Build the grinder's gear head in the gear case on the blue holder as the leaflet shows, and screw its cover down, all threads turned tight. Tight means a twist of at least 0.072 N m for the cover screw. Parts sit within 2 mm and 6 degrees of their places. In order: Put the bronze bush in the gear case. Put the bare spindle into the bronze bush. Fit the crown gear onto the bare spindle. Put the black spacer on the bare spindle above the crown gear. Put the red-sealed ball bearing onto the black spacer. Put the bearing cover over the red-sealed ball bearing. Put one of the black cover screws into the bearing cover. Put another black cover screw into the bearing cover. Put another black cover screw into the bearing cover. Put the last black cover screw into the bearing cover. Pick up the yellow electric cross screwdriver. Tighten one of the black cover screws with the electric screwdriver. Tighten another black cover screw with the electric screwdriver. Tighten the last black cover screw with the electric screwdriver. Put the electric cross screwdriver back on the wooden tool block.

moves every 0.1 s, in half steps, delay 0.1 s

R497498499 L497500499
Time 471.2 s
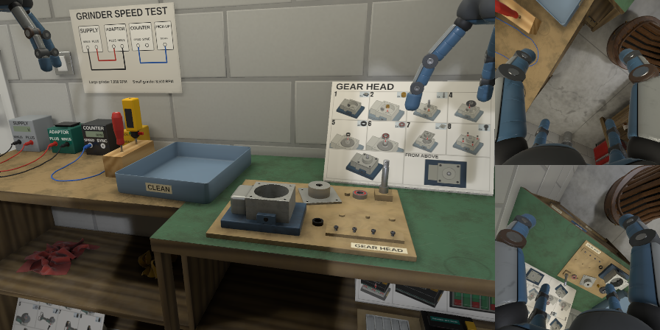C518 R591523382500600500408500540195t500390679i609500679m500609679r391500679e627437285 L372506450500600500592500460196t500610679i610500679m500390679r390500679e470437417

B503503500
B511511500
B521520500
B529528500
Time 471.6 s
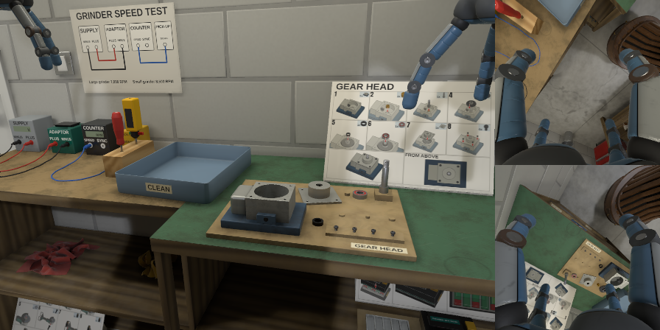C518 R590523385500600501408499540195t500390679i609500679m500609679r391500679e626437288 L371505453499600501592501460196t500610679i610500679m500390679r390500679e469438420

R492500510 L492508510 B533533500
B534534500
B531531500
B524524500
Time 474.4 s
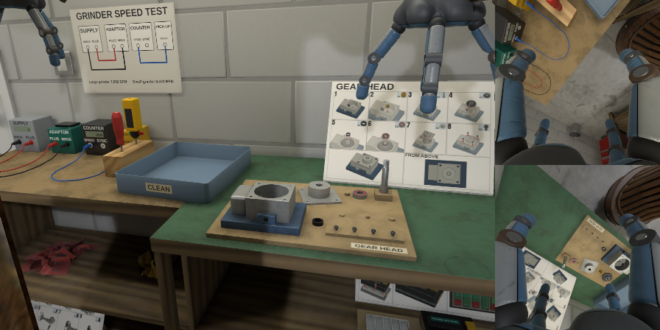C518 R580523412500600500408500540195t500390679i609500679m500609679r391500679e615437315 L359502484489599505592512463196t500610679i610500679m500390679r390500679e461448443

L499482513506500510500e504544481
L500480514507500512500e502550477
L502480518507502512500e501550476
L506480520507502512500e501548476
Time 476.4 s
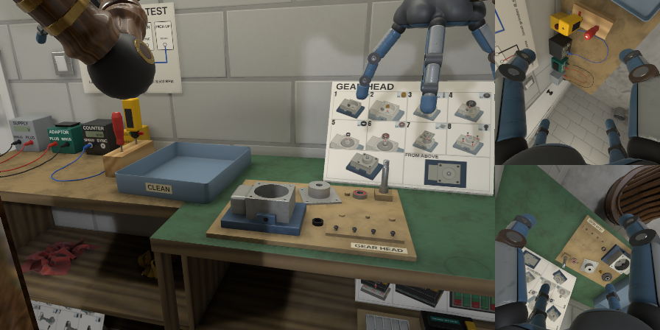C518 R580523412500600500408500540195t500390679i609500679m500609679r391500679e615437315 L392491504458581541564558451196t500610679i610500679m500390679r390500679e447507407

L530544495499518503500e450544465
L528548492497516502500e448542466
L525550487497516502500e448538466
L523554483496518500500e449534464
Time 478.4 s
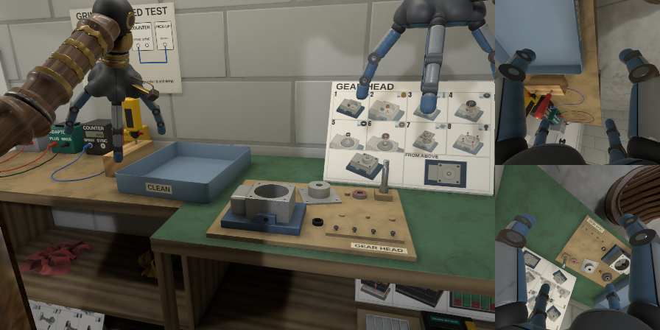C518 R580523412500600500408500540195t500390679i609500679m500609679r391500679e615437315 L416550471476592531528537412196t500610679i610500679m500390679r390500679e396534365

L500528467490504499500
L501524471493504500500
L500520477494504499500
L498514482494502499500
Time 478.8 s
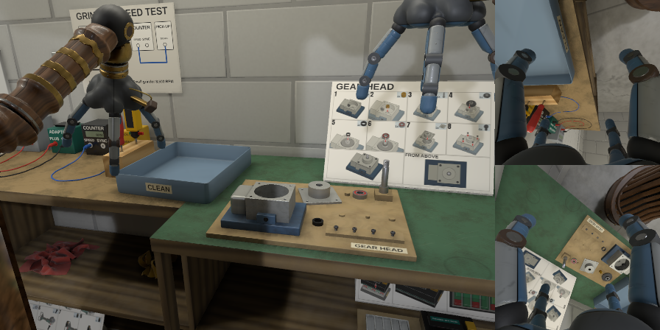C518 R580523412500600500408500540195t500390679i609500679m500609679r391500679e615437315 L417556464477594526525532409196t500610679i610500679m500390679r390500679e391534361

L498510485494502499500
L498508489
hold
L498500497
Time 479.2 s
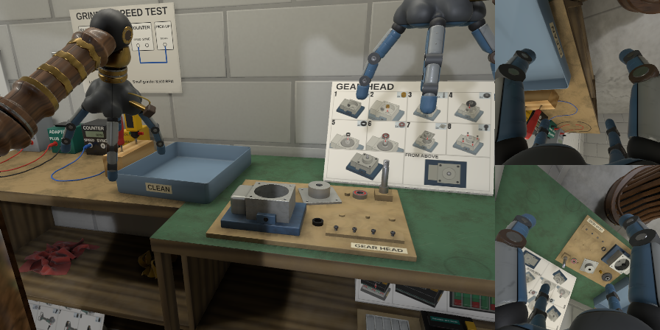C518 R580523412500600500408500540195t500390679i609500679m500609679r391500679e615437315 L417558461478595524524529407196t500610679i610500679m500390679r390500679e389534359

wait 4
L494500499
hold
L494498499
hold
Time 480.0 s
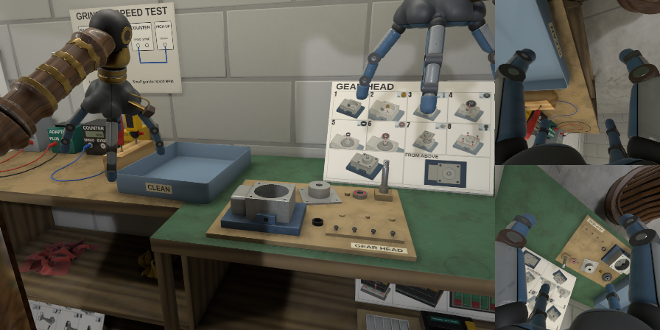C518 R580523412500600500408500540195t500390679i609500679m500609679r391500679e615437315 L417558461478595524524529407196t500610679i610500679m500390679r390500679e389534359

hold
hold
L500500500
L507500500501500497500
L517498501500502496500
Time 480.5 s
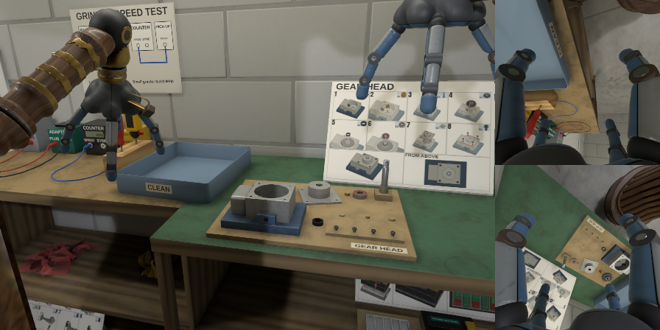C518 R580523412500600500408500540195t500390679i609500679m500609679r391500679e615437315 L417558461478595524525529407196t500610679i610500679m500390679r390500679e389534359

L529498501499502494500
L540496501499502491500
L553494502500502488500
L563492503501504487500
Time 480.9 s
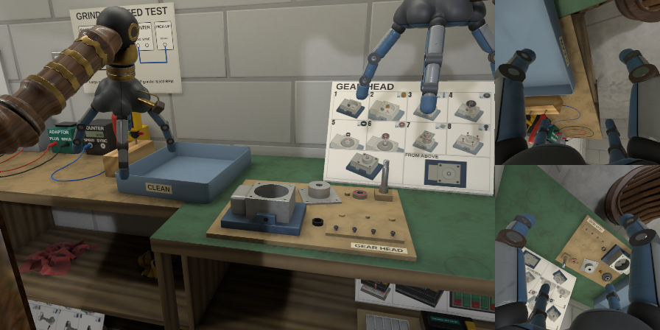C518 R580523412500600500408500540195t500390679i609500679m500609679r391500679e615437315 L425558462484596524525527407196t500610679i610500679m500390679r390500679e392534361

L572490502500506486500
L581486501498506482500
L589482503500506481500
L597478501499506479500
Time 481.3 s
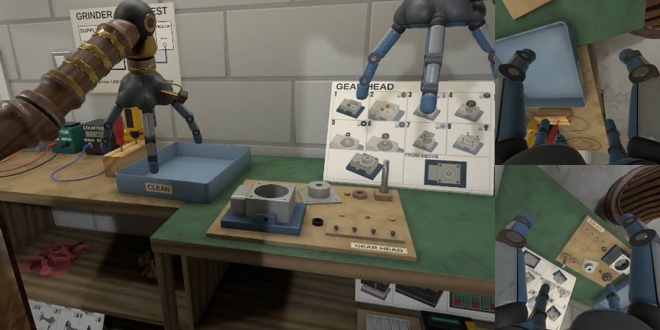C518 R580523412500600500408500540195t500390679i609500679m500609679r391500679e615437315 L443555463496597524524524406196t500610679i610500679m500390679r390500679e397534365

L603472499499508479500e534494535
L607466497499508479500e533492541
L623458494499510475500e536490550
L628450490497512476500e538488554
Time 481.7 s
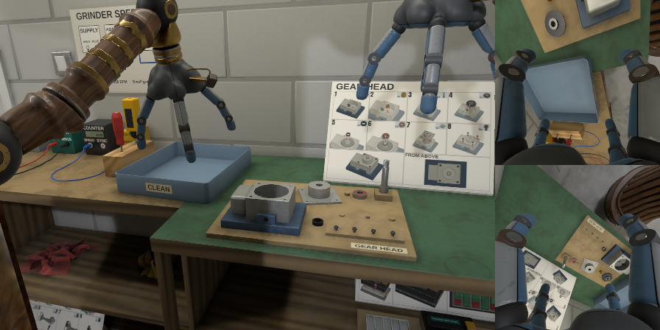C518 R580523412500600500408500540195t500390679i609500679m500609679r391500679e615437315 L466549462510597523523520405196t500610679i610500679m500390679r390500679e404533371

L615452487496512479500e535486551
L606452485496512479500e530484552
L602448481496512482500e527482554
L594448477495512484500e526480557
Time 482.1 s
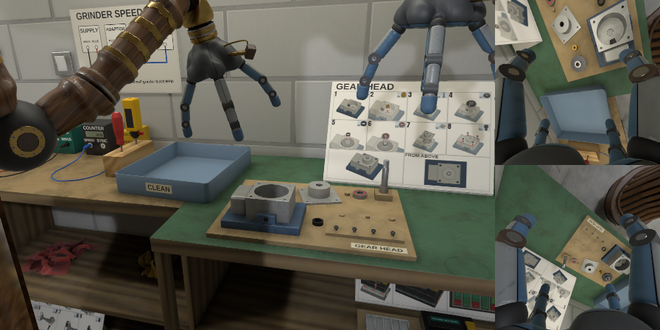C518 R580523412500600500408500540195t500390679i609500679m500609679r391500679e615437315 L493539460526595519517515403196t500610679i610500679m500390679r390500679e412530382

L587452474495512484500e523478559
L581456471494512487500e518476559
L572460469494512490500e516474563
L563466465493512493500e511472564
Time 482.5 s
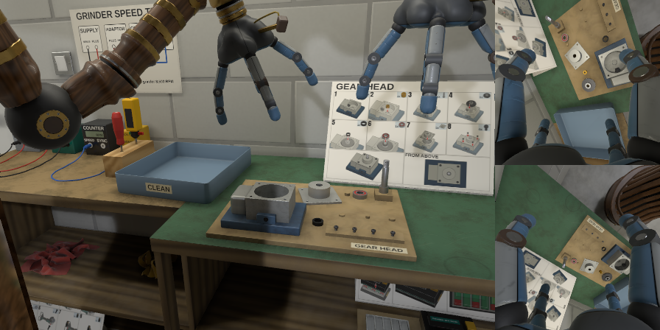C518 R580523412500600500408500540195t500390679i609500679m500609679r391500679e615437315 L513529454536593513510510401196t500610679i610500679m500390679r390500679e417525395

L551474465493512497500e507470564
L540480466493510500500e503466564
L528490466490510504500e498466565
L516498469492510505500e494464563
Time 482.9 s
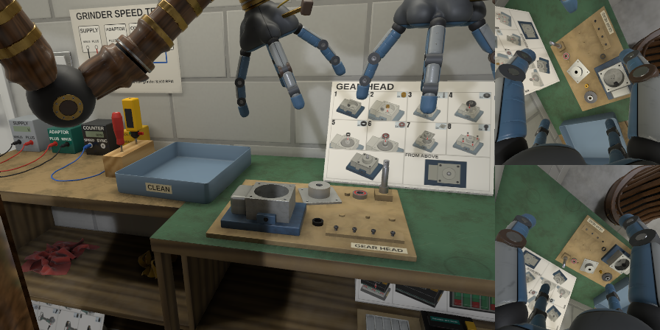C518 R580523412500600500408500540195t500390679i609500679m500609679r391500679e615437315 L524524446536593506502505400196t500610679i610500679m500390679r390500679e418519408

L508506471491508508500e490464560
L499510472493508511500e489464559
L491514470494510513500e488464557
L484518470496512512500e483464553
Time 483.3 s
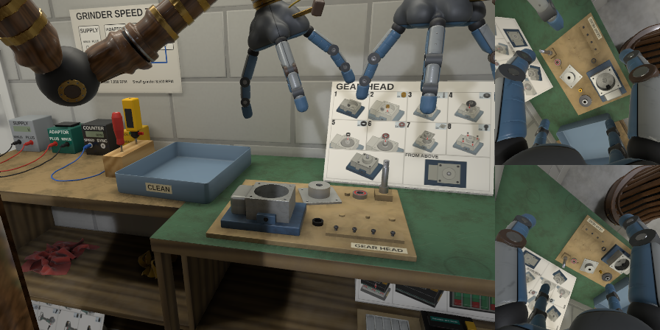C518 R580523412500600500408500540195t500390679i609500679m500609679r391500679e615437315 L525526440529596500496501400196t500610679i610500679m500390679r390500679e416511421

L479520471496516512500e481464549
L474520469494516513500e482464547
L469522470494516513500e483466544
L466524472496518512500e482466539
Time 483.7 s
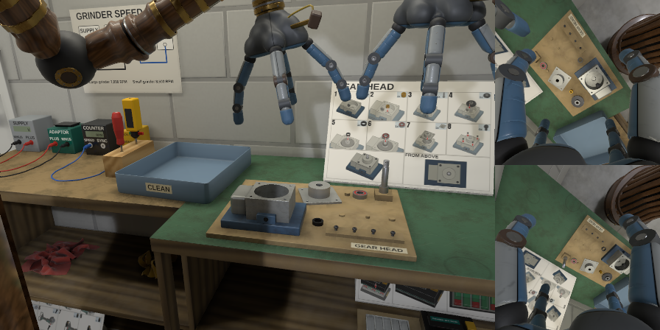C518 R580523412500600500408500540195t500390679i609500679m500609679r391500679e615437315 L521531433519598494485497401196t500610679i610500679m500390679r390500679e412504431

L461524472496518512500e482468535
L458522474496516512500e484470531
L457522477496516512500e486472530
L459522481494514513500e488472526
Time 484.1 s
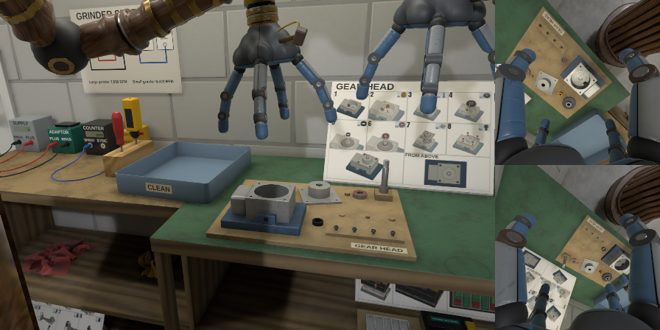C518 R580523412500600500408500540195t500390679i609500679m500609679r391500679e615437315 L512537427509599491473493404196t500610679i610500679m500390679r390500679e407498438

L461520482494512513500e490476522
L463518486496510512500e491478520
L465516486496508509500e491482515
L470514490497506507500e491484513
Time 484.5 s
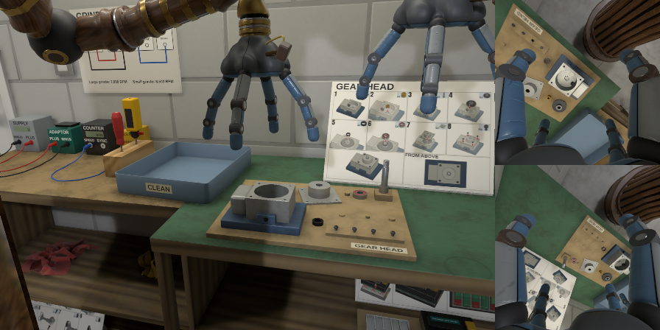C518 R580523412500600500408500540195t500390679i609500679m500609679r391500679e615437315 L504542424499599488466488407196t500610679i610500679m500390679r390500679e403493443

L474510493497504507500e495488510
L480506494497502507500e498490508
L486504497498502504500e501492506
L492502498
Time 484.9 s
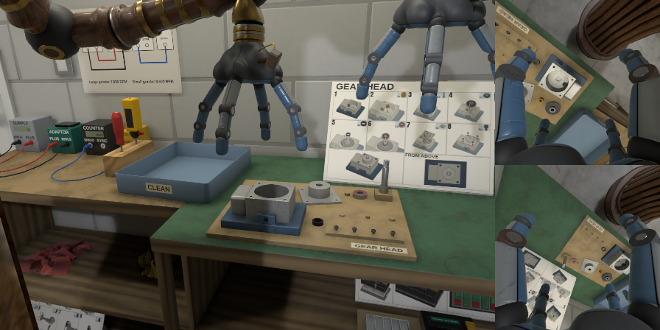C518 R580523412500600500408500540195t500390679i609500679m500609679r391500679e615437315 L499545422494599486464485408196t500610679i610500679m500390679r390500679e401491445

hold
hold
hold
R490506514499496498500 L499506503e504492507
R481514533501490497500 L501514506e506484513
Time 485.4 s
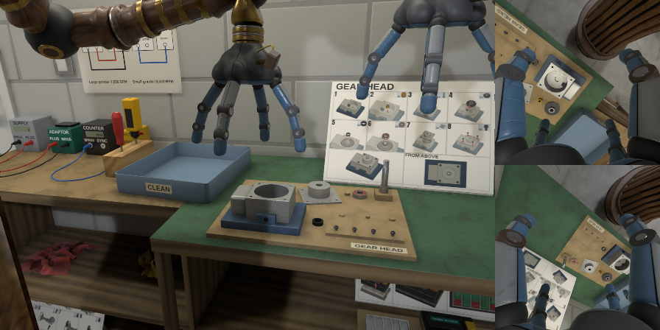C518 R580523412500600500408500540195t500390679i609500679m500609679r391500679e615437315 L499545422494599485464484408196t500610679i610500679m500390679r390500679e400490446

R470526557500484496500 L501518506e506482513
R461534574499478494500 L501518506e506484510
R456538584500474493500 L504524510e508492505
R455540587502474492500 L506530510
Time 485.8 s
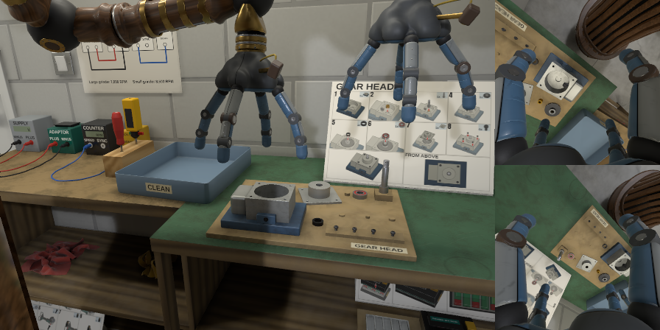C518 R573530426503600499404503526195t500390679i609500679m500609679r391500679e613440330 L500549424494599486464484408196t500610679i610500679m500390679r390500679e401487448

R454540585502474492500 L506534510
R453540586500474493500 L506536510
R454540588500474493500e452516603 L507538512
R454542588502474492500e447514599 L508540514
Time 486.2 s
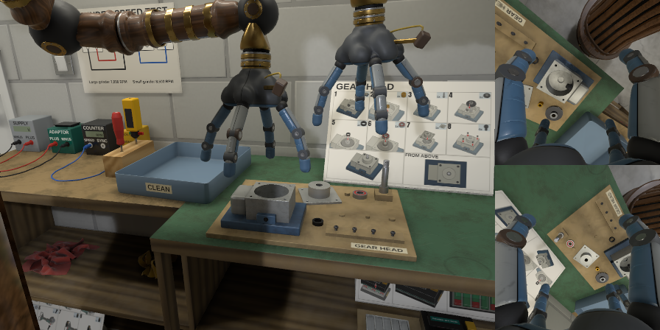C518 R564539446508600499401508507195t500390679i609500679m500609679r391500679e605444353 L502558427494599485464484408196t500610679i610500679m500390679r390500679e402489447

R455544587502474492500e441520591 L508540514
R457550581503474493500e437528584 L507538512
R462564571503478493500e437534573 L506536510
R471578559503482493500e437544561 L505534508
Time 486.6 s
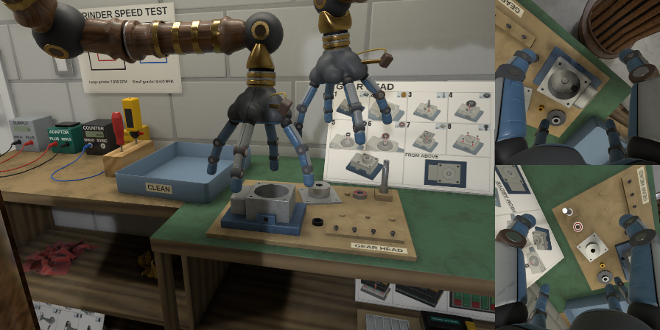C518 R555551465513599501402513487195t500390679i609500679m500609679r391500679e593448373 L505567430494599485464484408196t500610679i610500679m500390679r390500679e405490445

R479588539502488496500e444550542 L501526506
R488588522503492498500e455550526 L498518501
R494570509 L499516498
R497548499 L499516498
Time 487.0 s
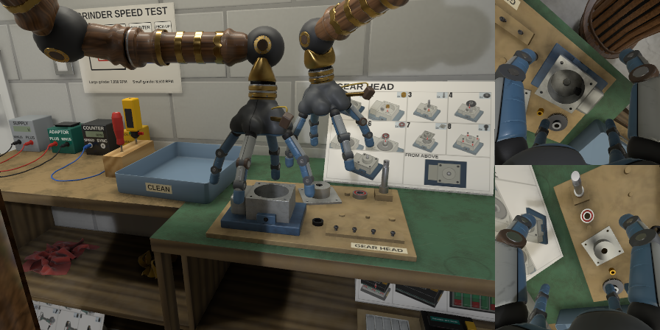C518 R551570473515599502403515478195t500390679i609500679m500609679r391500679e581458383 L505573431494599485464484408196t500610679i610500679m500390679r390500679e406492444

R499522498 L499510498
hold
R499498498
hold
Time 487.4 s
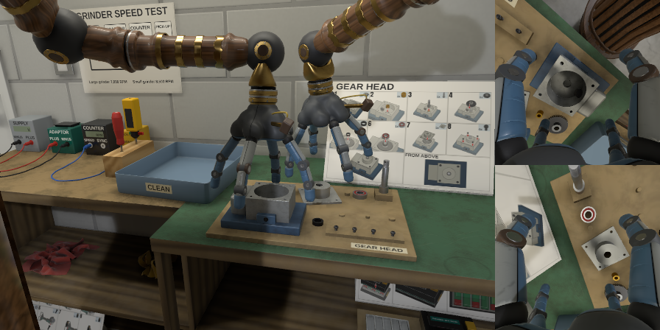C518 R551574473515599503404515479195t500390679i609500679m500609679r391500679e578462383 L505575432494599485464484408196t500610679i610500679m500390679r390500679e406493443

hold
hold
R497496499
R496494498
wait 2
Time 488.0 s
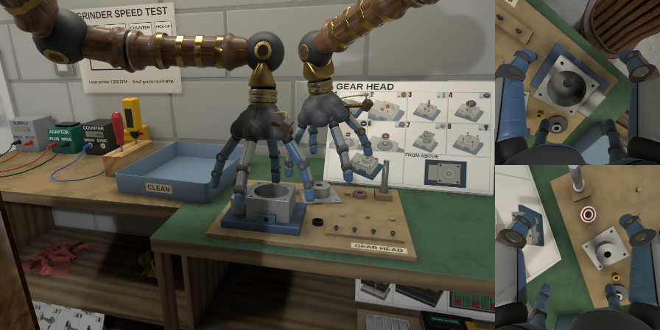C518 R551574473515599503403515479195t500390679i609500679m500609679r391500679e579462383 L505575432494599485464484408196t500610679i610500679m500390679r390500679e406493443

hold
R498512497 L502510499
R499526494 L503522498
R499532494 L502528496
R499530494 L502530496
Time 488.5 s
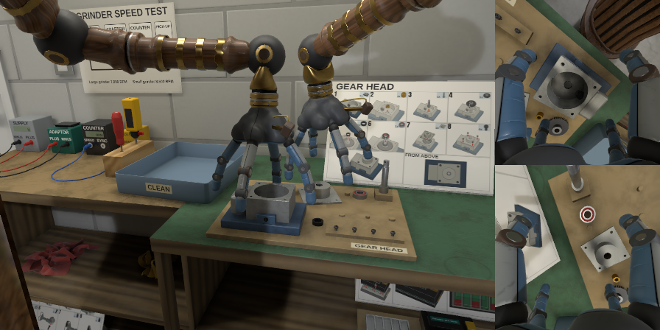C518 R551577473515599503403515479195t500390679i609500679m500609679r391500679e578463383 L506577432494599485464484408196t500610679i610500679m500390679r390500679e407494442

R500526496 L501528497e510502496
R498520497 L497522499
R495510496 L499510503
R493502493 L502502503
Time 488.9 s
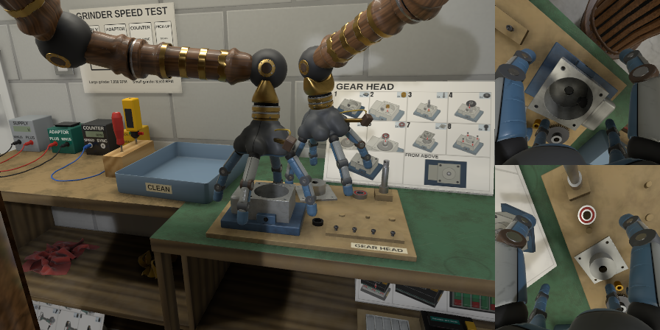C518 R551583472515599503403515479195t500390679i609500679m500609679r391500679e576467383 L506583431494599485464484408196t500610679i610500679m500390679r390500679e408495441

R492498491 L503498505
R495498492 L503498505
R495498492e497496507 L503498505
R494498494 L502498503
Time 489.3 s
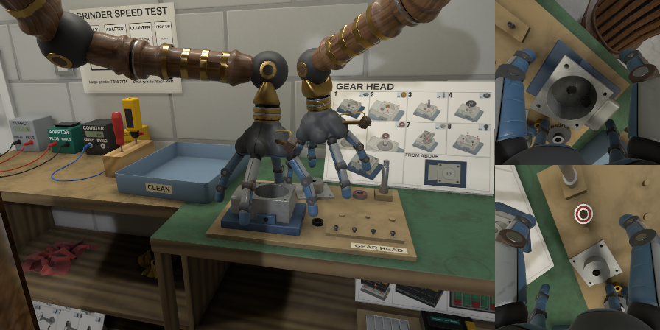C518 R550584471515599503403515479195t500390679i609500679m500609679r391500679e576467382 L507584433494599485464484408196t500610679i610500679m500390679r390500679e409495441

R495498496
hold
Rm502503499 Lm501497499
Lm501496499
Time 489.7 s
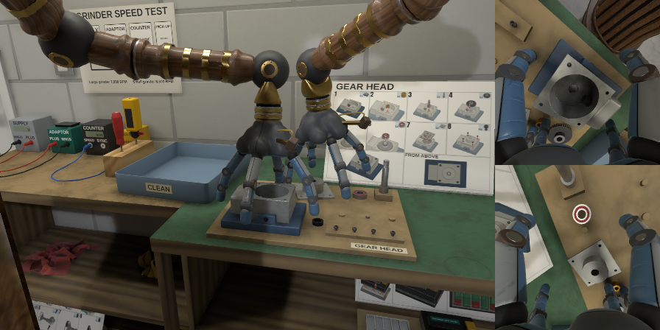C518 R549584470515599503403515479195t500390679i609500679m499608680r391500679e576466382 L508584433494599485464484408196t500610679i610500679m500393680r390500679e409495441

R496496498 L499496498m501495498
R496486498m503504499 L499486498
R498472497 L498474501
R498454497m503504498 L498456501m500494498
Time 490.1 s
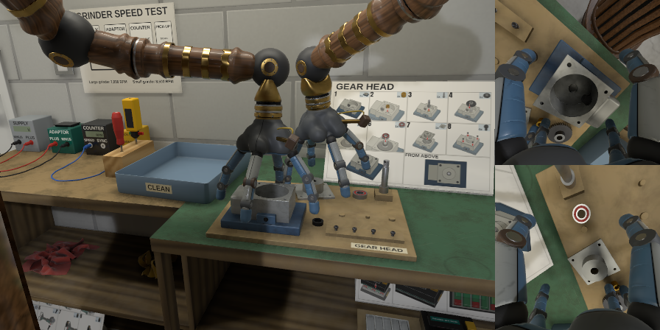C518 R549582470515599503403516479195t500390679i609500679m499609679r391500679e577466382 L508582433494599485464484408196t500610679i610500679m500393680r390500679e409494441

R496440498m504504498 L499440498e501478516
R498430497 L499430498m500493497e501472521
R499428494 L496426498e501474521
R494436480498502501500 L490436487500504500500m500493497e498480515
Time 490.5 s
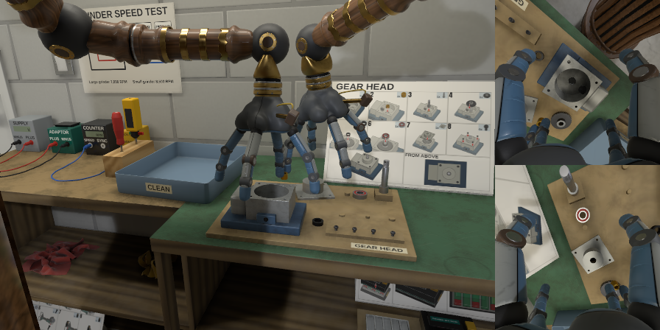C518 R549569470516599504403516480195t500390679i609500679m499609679r391500679e581460381 L508569433494599486464485408196t500610679i610500679m500392680r390500679e408490445

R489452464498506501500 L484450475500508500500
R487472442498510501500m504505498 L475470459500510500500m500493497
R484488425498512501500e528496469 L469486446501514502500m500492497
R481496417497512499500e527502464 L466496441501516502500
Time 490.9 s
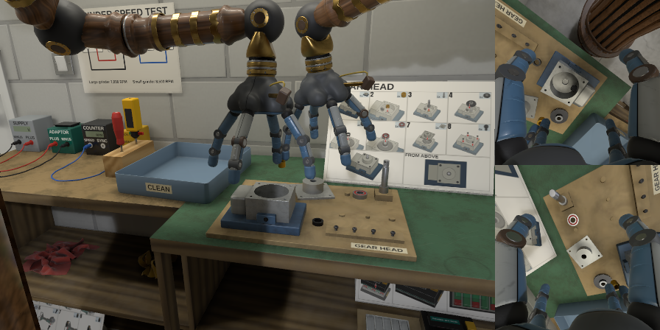C518 R548560461515599503402516486195t500390679i609500679m500609679r391500679e588455376 L504560426494599486458485411196t500610679i610500679m500392679r390500679e405488447

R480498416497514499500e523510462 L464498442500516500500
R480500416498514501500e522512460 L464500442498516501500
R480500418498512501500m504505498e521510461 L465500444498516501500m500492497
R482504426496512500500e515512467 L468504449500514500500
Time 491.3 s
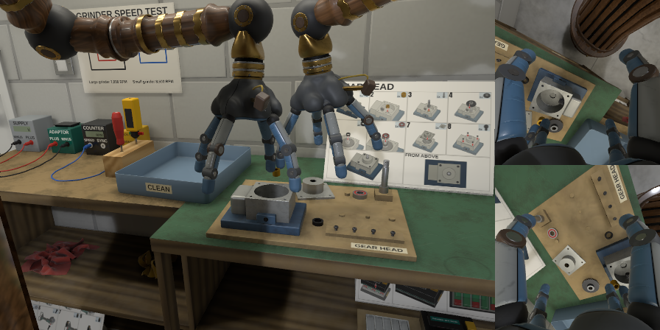C518 R544560442516599502401516498195t500390679i609500679m500609679r391500679e595456366 L497560414492599487447485416196t500610679i610500679m500391679r390500679e401491445

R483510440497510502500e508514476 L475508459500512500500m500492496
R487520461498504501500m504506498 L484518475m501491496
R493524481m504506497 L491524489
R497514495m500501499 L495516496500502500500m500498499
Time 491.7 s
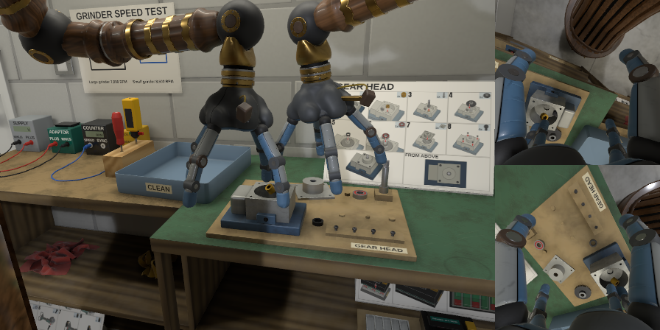C518 R541563431516599500401516505195t500390679i609500679m503613678r391500679e597459359 L492563406491599488442485420196t500610679i610500679m500386677r390500679e399493444

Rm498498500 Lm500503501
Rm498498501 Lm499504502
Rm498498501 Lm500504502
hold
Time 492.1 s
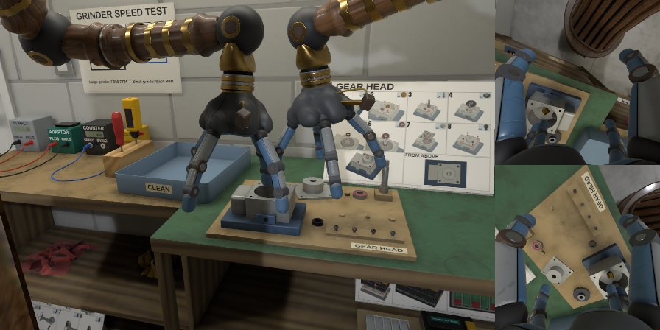C518 R541565431516599500401516504195t500390679i609500679m501611678r391500679e597460359 L492564406491599488441485421196t500610679i610500679m500388678r390500679e399494443

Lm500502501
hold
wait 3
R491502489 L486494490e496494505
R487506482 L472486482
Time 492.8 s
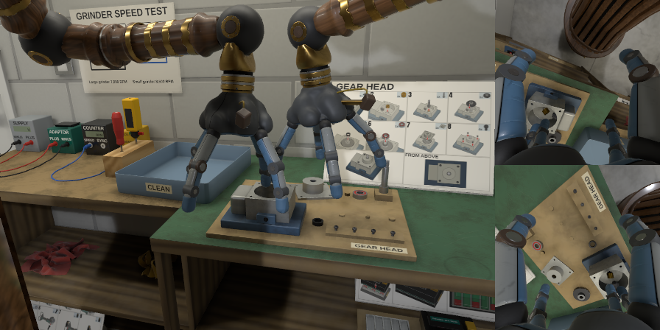C518 R541564431515599500401515504195t500390679i609500679m500611678r391500679e597459359 L492564406491599488441485421196t500610679i610500679m500390679r390500679e399494443

R485516483 L461478475500500500500
R488526489 L452476469
R494530494 L459478472
R497526499 L470484479
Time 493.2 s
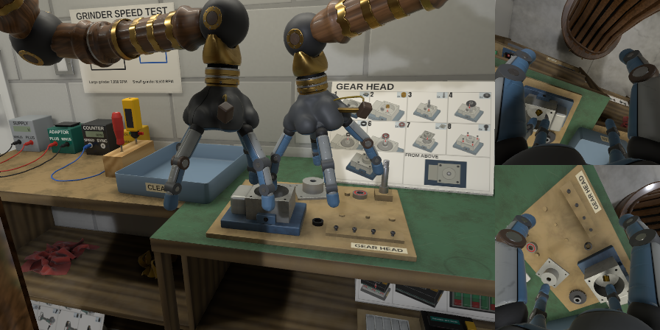C518 R539568428515599500401515504195t500390679i609500679m500611678r391500679e596462358 L485560401491599488441485421196t500610679i610500679m500390679r390500679e393493444

R499518498 L484492489
R499510498
R499504498
hold
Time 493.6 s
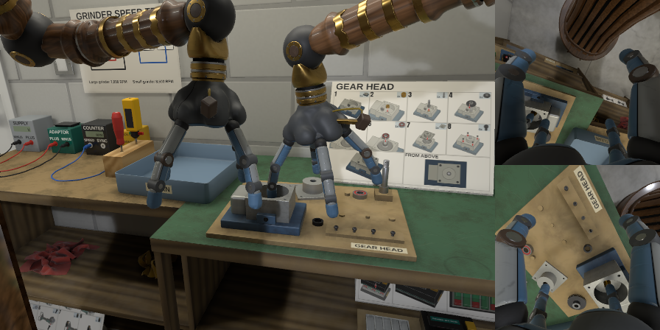C518 R539573428516599500401516504195t500390679i609500679m500611678r391500679e595465358 L481558398491599488441485421196t500610679i610500679m500390679r390500679e390494443

R500500496m500498501
R500500496
R502500496
R502500496
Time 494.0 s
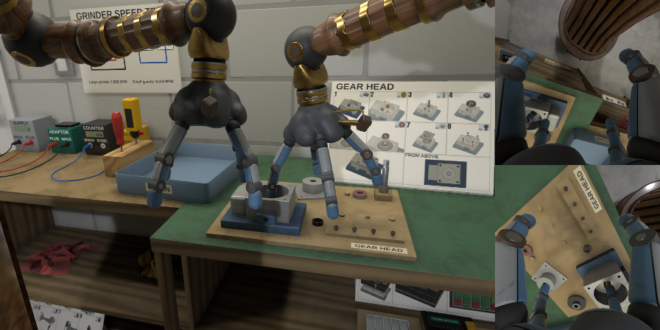C518 R539573428515599500401515504195t500390679i609500679m500611678r391500679e596465358 L481558398491599488441485421196t500610679i610500679m500390679r390500679e390494443

R502500496m500497502
R502500496m500496502
R501500494
R501502494m501494502
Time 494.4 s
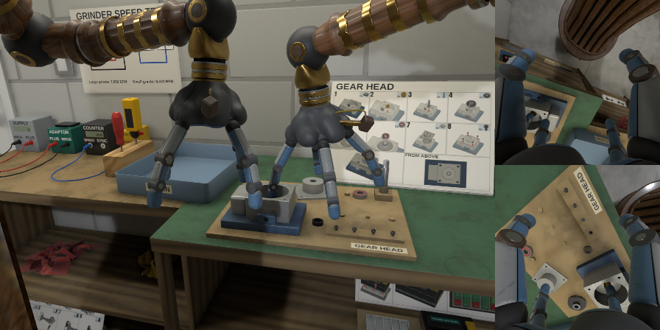C518 R540573427515599500401515504195t500390679i609500679m499613678r391500679e596465357 L481558398491599488441485421196t500610679i610500679m500390679r390500679e390494443

R502502496m501497501
R502500496m500500499
R501500497m500502499
R499498498
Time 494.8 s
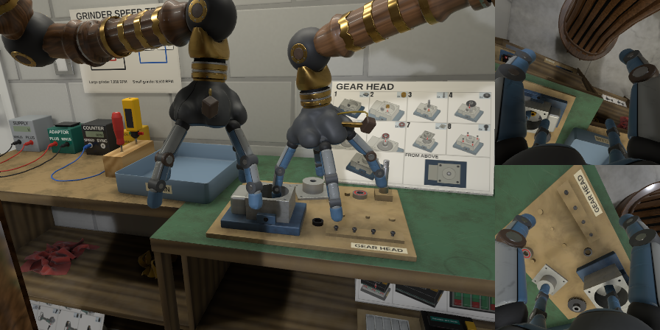C518 R541574426515599500401515504195t500390679i609500679m500608680r391500679e596465356 L481558398491599488441484421196t500610679i610500679m500390679r390500679e390494443

R497482499
R498466501
R503454508
R505450516
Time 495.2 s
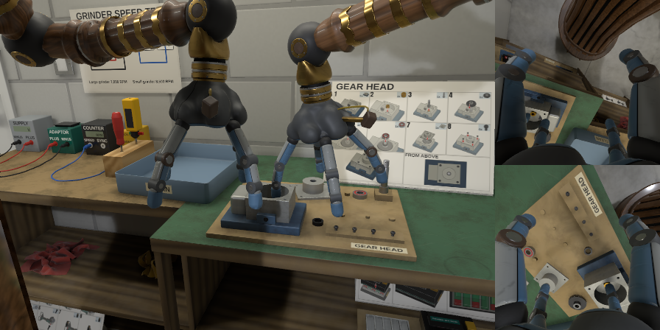C518 R541570427515599500401515504195t500390679i609500679m500610679r391500679e597463356 L481558398491599488441484421196t500610679i610500679m500390679r390500679e390494443

R505456523
R505466523e497478521
R504480514
hold
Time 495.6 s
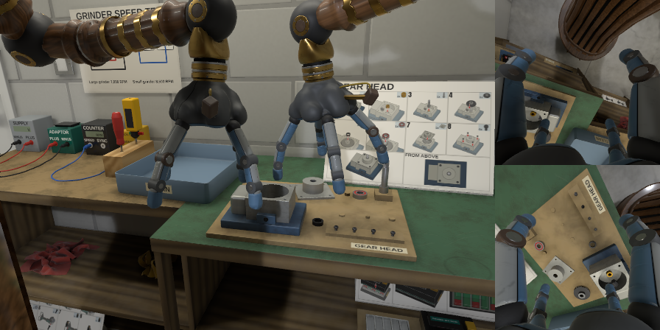C518 R543561431516599500401516504195t500390679i609500679m500610679r391500679e598458358 L481558398491599488441484421196t500610679i610500679m500390679r390500679e390494443

hold
hold
hold
hold
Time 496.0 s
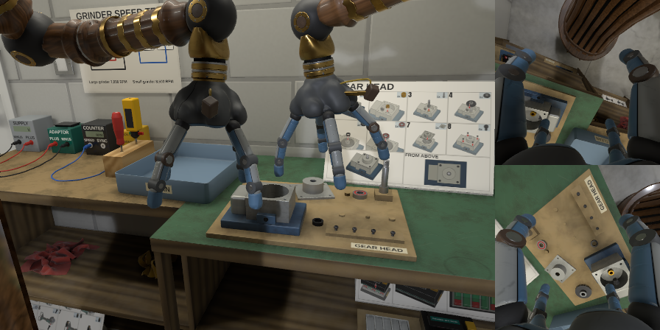C518 R543560432515599500401515504195t500390679i609500679m500610679r391500679e598457359 L481558398491599488441485421196t500610679i610500679m500390679r390500679e390493443

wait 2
R504498502500504500500t500506500i495500500m500495500r505500500 L497480499
R509498506500508500500t500511500i489500500m500489500r511500500 L495462503t500497500i497500500m500503500r503500500
R511496507501510502500t500512500i489500500m500489500r511500500 L486458518500498500500t500492500i492500500m500509500r509500500e493468526
R514496508501512502500t500509500i489500500m500489500r511500500 L475464539502496499500t500488500i488500500m500512500r512500500e478440544
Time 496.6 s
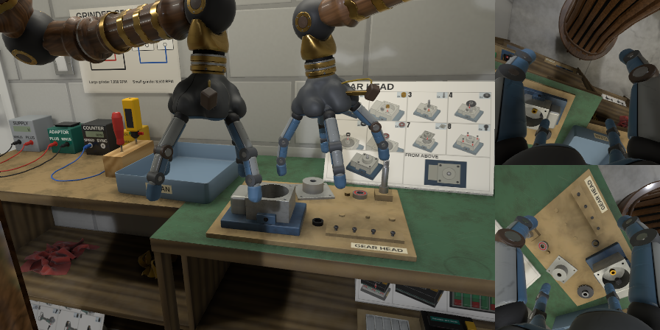C518 R544560433515599499401515507188t500396679i604500679m500604679r396500679e598457359 L481554399491599488441485421196t500609679i609500679m500391679r391500679e390492444

R522496512501514502500t500506500i489500500m500489500r511500500 L462472564502496499500t500490500i489500500m500511500r511500500e452440540
R526496515502518503500t500505500i489500500m500489500r511500500 L450482583502494499500t500492500i489500500m500511500r511500500e431454522
R526494515502520503500t500505500i489500500m500489500r511500500 L446486591502492499500t500495500i489500500m500511500r511500500
R528494515501520502500t500507500i489500500m500489500r511500500 L445484593502492499500t500495500i489500500m500511500r511500500
